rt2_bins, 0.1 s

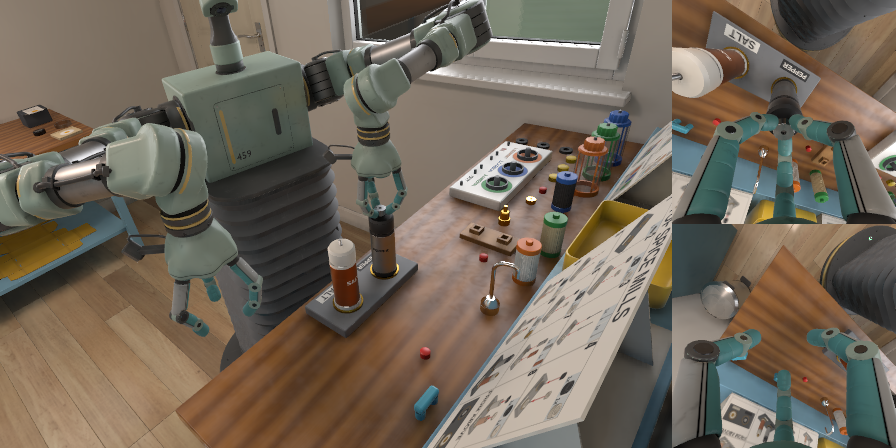R 515 -259 235, 0 0 -100, -43 90 0, 60, tips 0 -38 146, 33 19 146, -33 19 146. L 397 113 189, 0 0 -100, -96 28 0, 17, tips 0 15 146, 13 -8 145, -17 -8 146. Base. Camera 1023 -326 680, -73 39 -56, 54 84 -11

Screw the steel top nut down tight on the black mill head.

0 128 128 128 128 128 128 146 128 128 128 128 128 128 128 128 128 128 128 128 128 128 128 251 128 131 130 131 125 130 123 126 131 128 128 128
